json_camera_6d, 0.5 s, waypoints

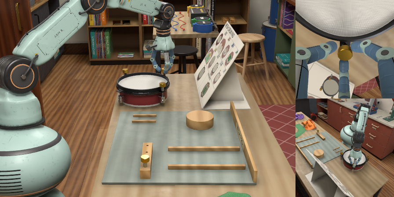R 71 -130 1842, 3 92 40, -23 -38 90, 28, tips 0 -23 147, 19 9 146, -20 10 147. Base. Camera 1538, -3 -92 -38
{"arm": {"position": [0.071, -0.130, 1.842], "rotation": [-0.972, 0.123, -0.199, -0.231, -0.380, 0.896], "gripper": 0.028, "thumb": [0.000, -0.023, 0.147], "index": [0.019, 0.009, 0.146], "middle": [-0.020, 0.010, 0.147]}, "base": [0.000, 0.000, 0.000]}

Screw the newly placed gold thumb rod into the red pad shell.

{"arm": {"position": [0.071, -0.130, 1.842], "rotation": [-0.235, 0.397, -0.887, -0.971, -0.056, 0.232], "gripper": 0.029, "thumb": [0.000, -0.023, 0.147], "index": [0.021, 0.011, 0.146], "middle": [-0.020, 0.011, 0.147]}, "base": [0.000, 0.000, 0.001]}
